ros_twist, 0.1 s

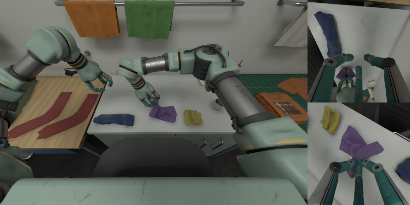R 446 3 525, 0 -40 -92, -1 92 -40, 1, tips 0 -12 147, 4 4 147, -6 4 147. L 494 249 617, 25 -18 -95, 84 52 13, 30, tips 0 23 147, 20 -12 147, -20 -12 147. Base. Head 0 52. Camera 102 3 974, 62 0 -79, 0 -100 0

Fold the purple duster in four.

right_twist: {linear: {x: -0.001, y: -0.056, z: 0.070}, angular: {x: 0.22, y: 0.00, z: 0.00}}
right_gripper: {position: 0.013}
right_thumb: {thumb_x: 0.000, thumb_y: 0.000, thumb_z: 0.000}
right_index: {index_x: 0.000, index_y: 0.000, index_z: 0.000}
right_middle: {middle_x: 0.000, middle_y: 0.000, middle_z: 0.000}
left_twist: {linear: {x: -0.004, y: 0.030, z: -0.005}, angular: {x: 0.00, y: 0.00, z: 0.00}}
left_gripper: {position: 0.030}
left_thumb: {thumb_x: 0.000, thumb_y: 0.000, thumb_z: 0.000}
left_index: {index_x: 0.000, index_y: 0.000, index_z: 0.000}
left_middle: {middle_x: 0.000, middle_y: 0.000, middle_z: 0.000}
cmd_vel: {linear: {x: 0.000, y: 0.000}, angular: {z: 0.00}}
head: {pan: 0.00, tilt: 0.00}
